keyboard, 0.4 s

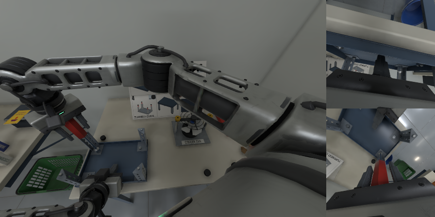R -294 323 206, 0 100 0, -55 0 -84, 46. L -195 481 134, -5 70 72, -100 0 -7, 0. Base. Head -26 46. Camera 500, 0 72 70, 100 0 0

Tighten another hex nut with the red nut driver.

R> a1 f1 e1 x46
